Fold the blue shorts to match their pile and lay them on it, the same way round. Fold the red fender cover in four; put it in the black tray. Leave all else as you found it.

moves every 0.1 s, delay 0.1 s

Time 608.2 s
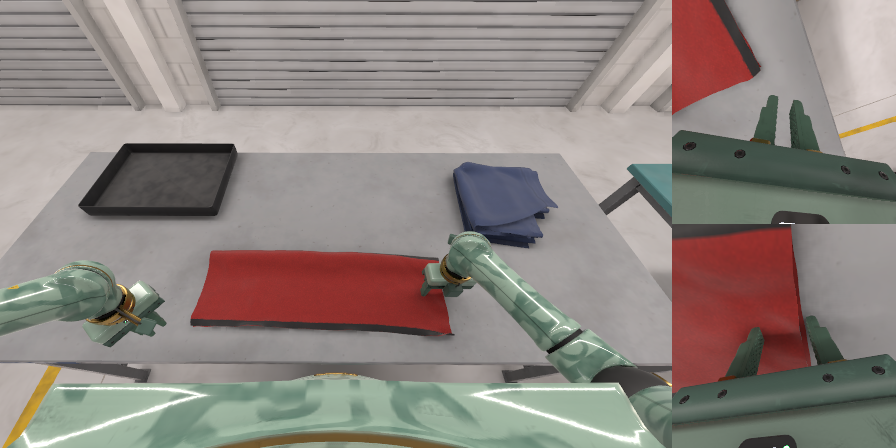C554 R566674318497600500600503501052e596604253 L397654290500600500439500421016e363558242 E500554

R498502500
R498502499500500500497
R497502499
R497502500500500501496
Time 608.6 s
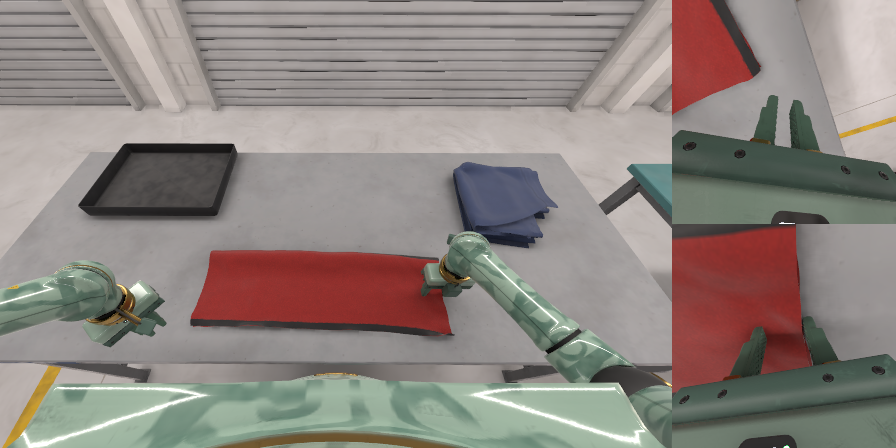C554 R565674318497600500600503501045e596605253 L397654290500600500439500421016e363558242 E500554

hold
R498502500500500500497
R497502499
R497502499500500501496
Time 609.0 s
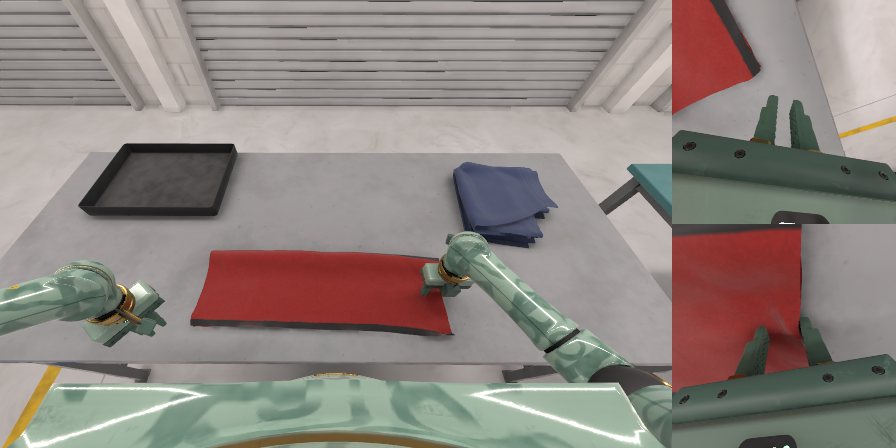C554 R564674318496600500600504501038e595605253 L397654290500600500439500421016e363558242 E500554

R497502499
R498502499500500501497
R497502499
R497502499500500501496
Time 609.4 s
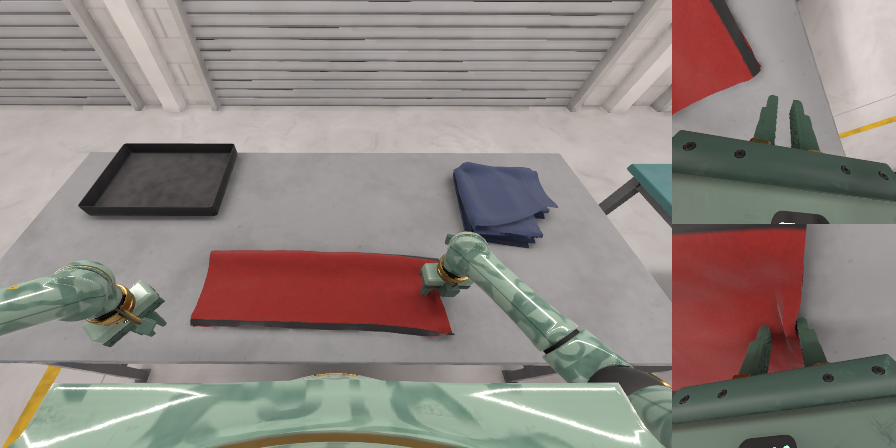C554 R563674318495600500600505501032e595605253 L397654290500600500439500421016e363558242 E500554

R496502499
R497502499500500501496
R496502499
R497502500500500501496
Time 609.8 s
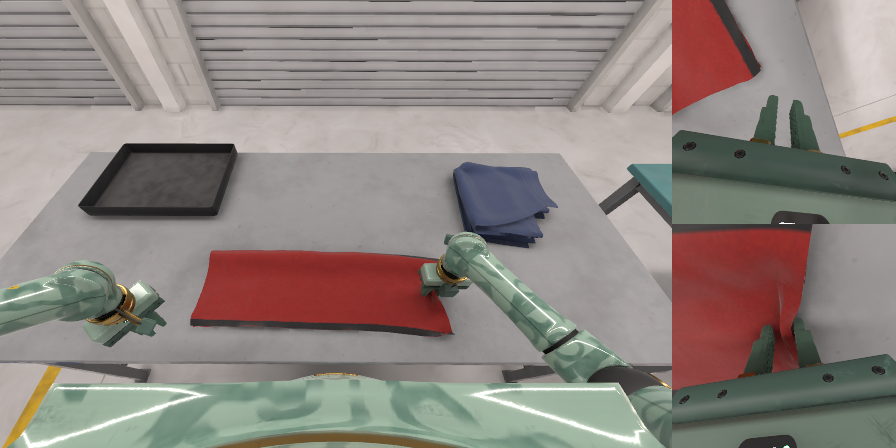C554 R563674318494600501600506501024e595605253 L397654290500600500439500421016e363558242 E500554

R496502499
R498502499500500501496
R497502499
R497502500499500501496
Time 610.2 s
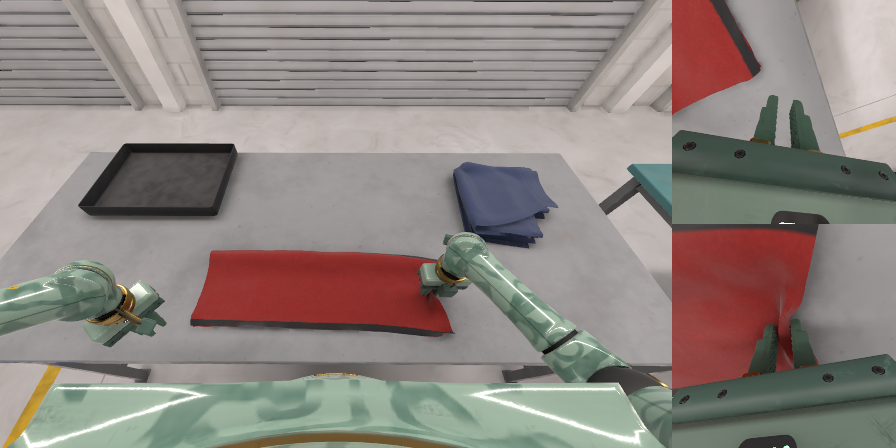C554 R562674318493600501600507501018e595605253 L397654290500600500439500421016e363558242 E500554

R497502500499500502500
R497502499500500502492
R497502499500500501493
R497503499
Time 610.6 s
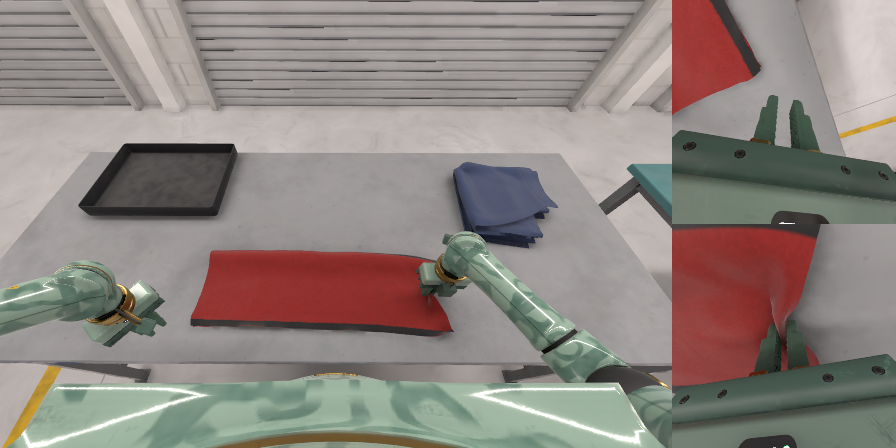C554 R561674318491600500600509501008e595605253 L397654290500600500439500421016e363558242 E500554

hold
R499502499
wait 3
R499498499
R498493499
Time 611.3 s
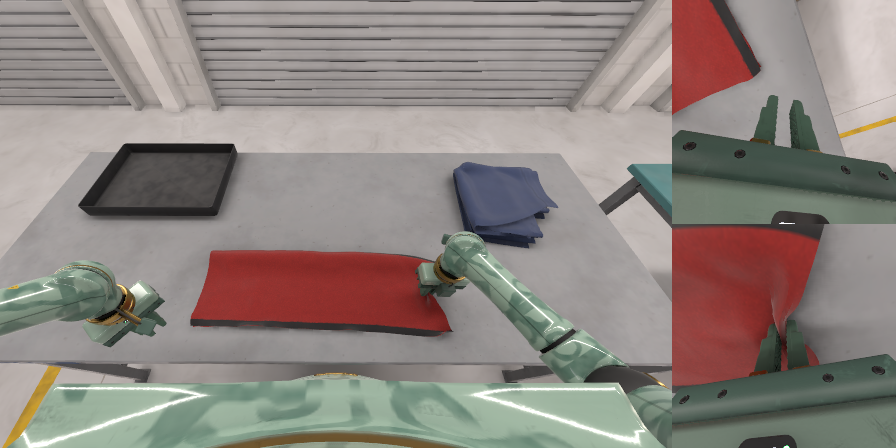C554 R560674318491600500600509501009e594605253 L397654290500600500439500421016e363558242 E500554

R498488500
R497484500
R496482500500500500495
R495482501
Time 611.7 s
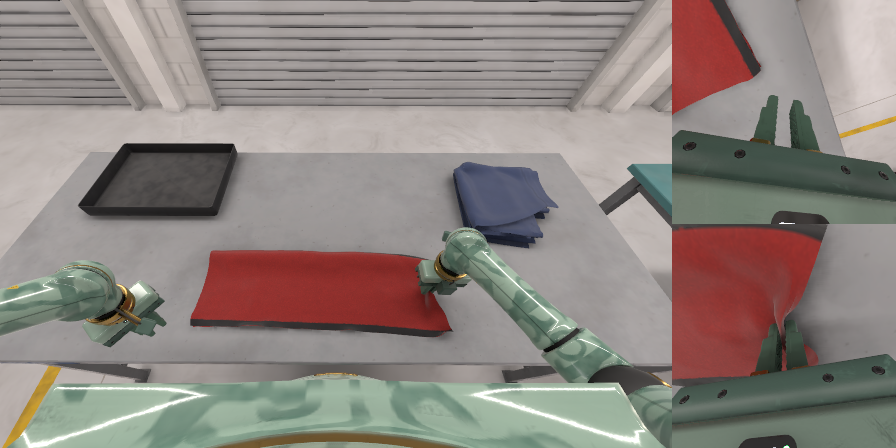C554 R559669318491600500600509501007e595605253 L397654289500600500439500421016e363557242 E500554

R495483501500500501500
R494483500
R494483500
R494484500
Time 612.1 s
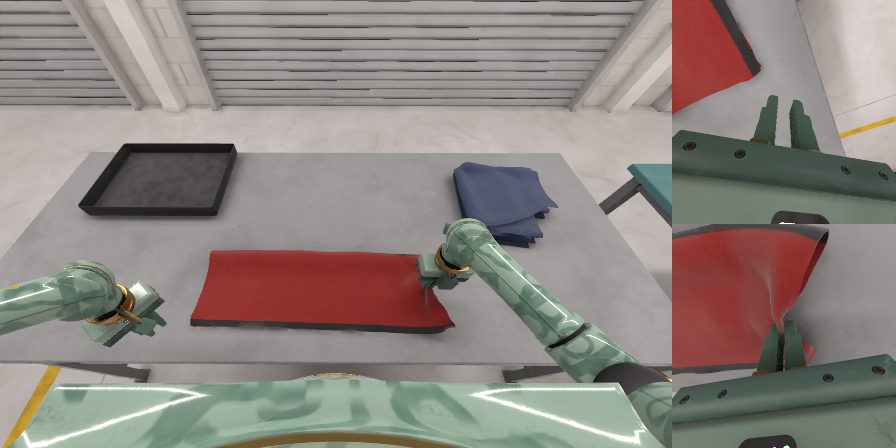C554 R556661318490600500600510501005e596604254 L397654289500600500439500421016e363558242 E500554

R493484501
R492485500
R492486500
R493487500
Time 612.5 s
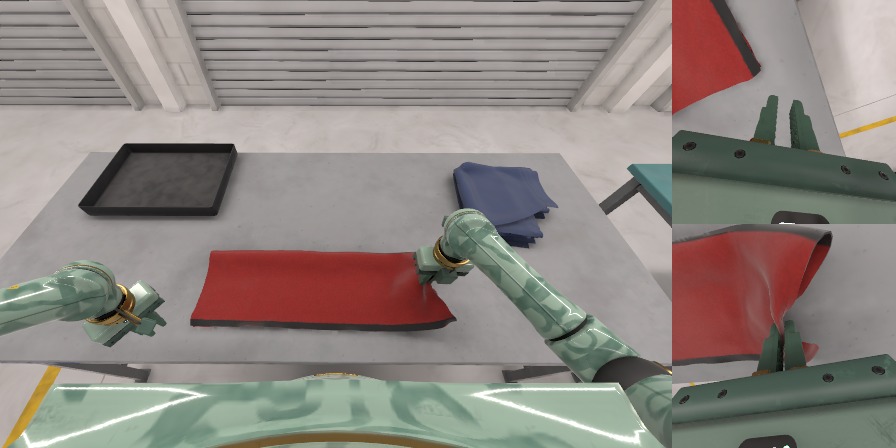C554 R553655318490600500600510501005e597603257 L397654289500600500439500421016e363558242 E500554

R494490500
R496493500
R498496500
hold
